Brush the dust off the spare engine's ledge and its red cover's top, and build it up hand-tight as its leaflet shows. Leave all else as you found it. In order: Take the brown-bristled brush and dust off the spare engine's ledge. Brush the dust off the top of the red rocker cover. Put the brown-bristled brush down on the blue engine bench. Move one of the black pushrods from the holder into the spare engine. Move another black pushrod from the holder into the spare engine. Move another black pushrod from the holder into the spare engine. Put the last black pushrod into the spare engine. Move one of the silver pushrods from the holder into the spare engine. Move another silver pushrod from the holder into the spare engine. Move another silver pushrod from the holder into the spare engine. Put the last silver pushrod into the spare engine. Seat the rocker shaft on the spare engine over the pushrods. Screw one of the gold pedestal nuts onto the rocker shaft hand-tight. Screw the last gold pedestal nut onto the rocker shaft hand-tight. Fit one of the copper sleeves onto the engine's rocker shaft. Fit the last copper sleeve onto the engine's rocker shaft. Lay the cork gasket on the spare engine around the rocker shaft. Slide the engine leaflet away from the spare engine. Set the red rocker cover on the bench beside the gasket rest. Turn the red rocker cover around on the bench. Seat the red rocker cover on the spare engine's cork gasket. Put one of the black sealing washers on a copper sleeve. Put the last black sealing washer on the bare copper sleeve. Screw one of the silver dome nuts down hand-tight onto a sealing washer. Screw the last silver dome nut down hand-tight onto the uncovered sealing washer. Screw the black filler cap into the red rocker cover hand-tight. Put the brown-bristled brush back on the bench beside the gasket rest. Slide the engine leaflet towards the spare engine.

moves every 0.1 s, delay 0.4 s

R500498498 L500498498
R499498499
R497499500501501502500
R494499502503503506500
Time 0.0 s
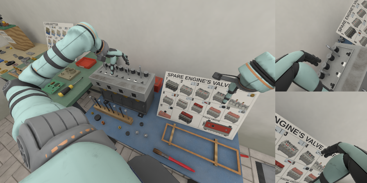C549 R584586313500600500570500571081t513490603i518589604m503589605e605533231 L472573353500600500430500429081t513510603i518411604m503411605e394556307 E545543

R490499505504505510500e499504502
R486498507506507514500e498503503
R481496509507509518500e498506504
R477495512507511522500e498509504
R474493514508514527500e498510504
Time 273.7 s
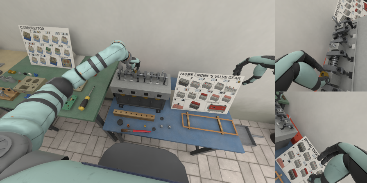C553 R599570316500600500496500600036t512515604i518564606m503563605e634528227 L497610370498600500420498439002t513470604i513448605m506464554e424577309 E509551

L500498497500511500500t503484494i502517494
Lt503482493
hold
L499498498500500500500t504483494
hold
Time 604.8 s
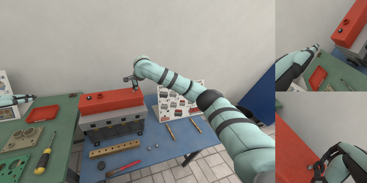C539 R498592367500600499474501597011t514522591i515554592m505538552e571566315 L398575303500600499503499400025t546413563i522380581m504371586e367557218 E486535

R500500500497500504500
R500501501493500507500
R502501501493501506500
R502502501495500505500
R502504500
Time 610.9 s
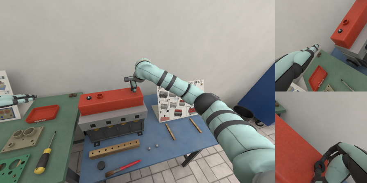C539 R495596368490599491474506596011t513523590i514555592m505538552e569570315 L398575303500600499503499400025t546413563i522380581m504371586e367557218 E486535

R502503500 L502498499
R501503500
hold
R501503499
hold
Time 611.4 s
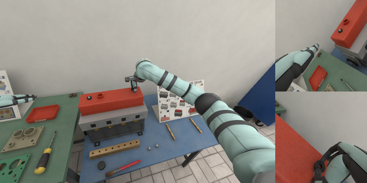C539 R496596368490599491474507596011t514523590i514555592m505538552e570570315 L398575303500600499503499400025t546413563i522380581m504371586e367557218 E486535

hold
R501499499
R501495499
hold
hold
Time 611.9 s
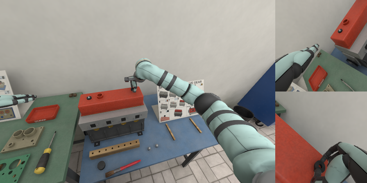C539 R496596368490599491474507596011t514523590i514555592m505538552e570570315 L398575303500600499503499400025t546413563i522380581m504371586e367557218 E486535

hold
R502498499
hold
R502500498
R502502497
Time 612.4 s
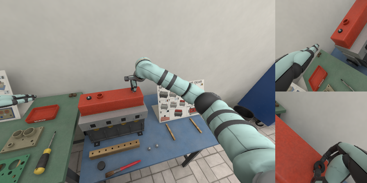C539 R496595368490599490474507596011t514523591i514555592m505538552e570569315 L398575302500600499503499400025t546413563i522380581m504371586e367556217 E486535

R502504497
R502504498
hold
hold
hold
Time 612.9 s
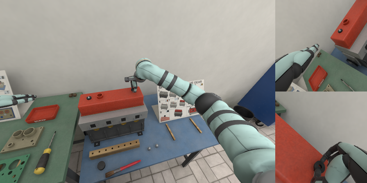C539 R496596367490599491474507596011t514523591i515555592m505538552e570570315 L398575302500600499503499400025t546413563i522380581m504371586e367557218 E486535

R501502499
R501505499t500506497i502492496
Rt500502499i501497499
R501500499t500499500i500501500
Rt500498500
Rt500497500i499502500
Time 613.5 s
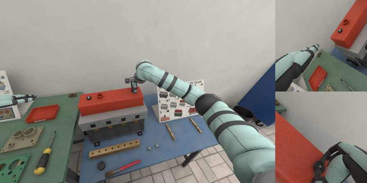C539 R496597367490599491474507596011t514523591i514555592m505538552e571571314 L398575302500600499503499400025t546413563i522380581m504371586e367557217 E486535

Rt499497500i499503500
Rt499494500i499507500m500500502
Rt500494500i499508499m500499505
Rm500498506
Ri500503500m500499506
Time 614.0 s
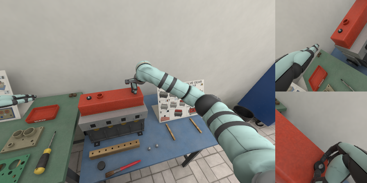C539 R496599367490599490474507596013t513521591i515556592m505538552e571571314 L398575302500600499503499400025t546413563i522380581m504371586e367557218 E486535

R501497499m500500505
R501487499
R503476498
R515475493500499500500m500500501
R529479488501498499500
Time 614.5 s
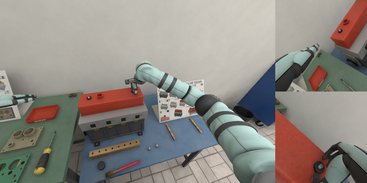C539 R496599367490599491474507596024t513514591i513564591m505536558e571571314 L398575302500600499503499400025t546413563i522380581m504371586e367557218 E486535

R539484484502497498500m500500501
R545487482502496498500
R547489481501496498500
R546489480501496498500e541496480
R545489480502495498500
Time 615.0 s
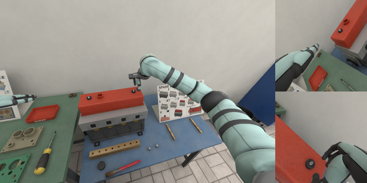C539 R503589365491599492472506596024t513514591i514565592m505536562e577566314 L398575302500600499503499400025t546413563i522380581m504371586e367557217 E486535

R546488481502495497500
R546487481501496497500
R545488480501496498500
R544487479502496498500
R542487479501496498500e529482463
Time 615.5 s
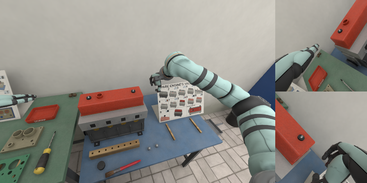C539 R527583355495600496465502594024t513514591i514565592m505536562e601563303 L398574302500600499503499400025t546413563i522380581m504371586e367556218 E486535

R532490482
R522493487500499499500
R511495493
hold
hold
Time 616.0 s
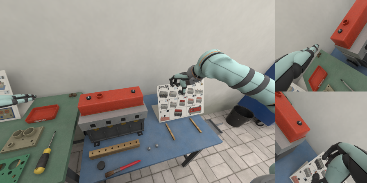C539 R551576345499600500458499591024t513514591i514565592m505536562e621554284 L398574303500600499503499400025t546413563i522380581m504371586e367557218 E486535

hold
B500501500
B500508501
B500521502
B501535502
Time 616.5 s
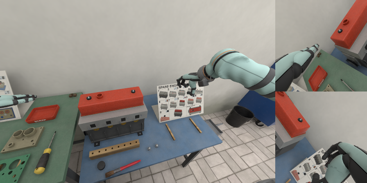C539 R557575342500600500457500590024t513514591i514565592m505536562e625550277 L398575303500600499503499400025t546413563i522380581m504371586e367557218 E486535

B501546503
B501554504
B501556504
R502499499 B501555504
B500549503
